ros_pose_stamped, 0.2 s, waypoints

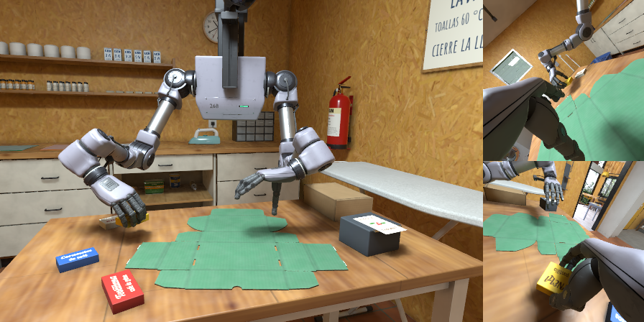R 500 -261 69, -27 21 -94, 48 88 6, 51, tips 15 12 125, 23 78 126, 5 78 125, -13 77 122, -33 72 109. L 490 99 111, 14 -40 -90, 3 91 -40, 96, tips 15 12 123, 26 -105 124, 5 -106 125, -16 -106 122, -40 -102 103. Base. Camera 1314 59 380, -98 -1 -17, -1 100 2
right_pose: {position: {x: 0.5001, y: -0.2605, z: 0.0690}, orientation: {x: -0.238, y: -0.956, z: -0.069, w: 0.160}}
right_gripper: {position: 0.0508}
right_thumb: {thumb_x: 0.0150, thumb_y: 0.0121, thumb_z: 0.1246}
right_index: {index_x: 0.0233, index_y: 0.0779, index_z: 0.1255}
right_middle: {middle_x: 0.0050, middle_y: 0.0777, middle_z: 0.1250}
right_ring: {ring_x: -0.0134, ring_y: 0.0767, ring_z: 0.1220}
right_little: {little_x: -0.0334, little_y: 0.0724, little_z: 0.1093}
left_pose: {position: {x: 0.4905, y: 0.0986, z: 0.1113}, orientation: {x: 0.003, y: 0.976, z: -0.207, w: 0.070}}
left_gripper: {position: 0.0960}
left_thumb: {thumb_x: 0.0150, thumb_y: 0.0120, thumb_z: 0.1231}
left_index: {index_x: 0.0259, index_y: -0.1055, index_z: 0.1244}
left_middle: {middle_x: 0.0050, middle_y: -0.1062, middle_z: 0.1253}
left_ring: {ring_x: -0.0161, ring_y: -0.1063, ring_z: 0.1217}
left_little: {little_x: -0.0397, little_y: -0.1020, little_z: 0.1032}
base: {forward: 0.0000, left: 0.0000, turn_left: 0.000}

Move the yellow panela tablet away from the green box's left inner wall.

right_pose: {position: {x: 0.5158, y: -0.3144, z: 0.0700}, orientation: {x: -0.299, y: -0.937, z: -0.082, w: 0.158}}
right_gripper: {position: 0.0363}
right_thumb: {thumb_x: 0.0154, thumb_y: 0.0255, thumb_z: 0.1235}
right_index: {index_x: 0.0223, index_y: 0.0705, index_z: 0.1248}
right_middle: {middle_x: 0.0050, middle_y: 0.0744, middle_z: 0.1243}
right_ring: {ring_x: -0.0134, ring_y: 0.0743, ring_z: 0.1218}
right_little: {little_x: -0.0338, little_y: 0.0721, little_z: 0.1093}
left_pose: {position: {x: 0.4902, y: 0.0988, z: 0.1117}, orientation: {x: 0.003, y: 0.976, z: -0.206, w: 0.071}}
base: {forward: -0.0005, left: 0.0002, turn_left: 0.001}
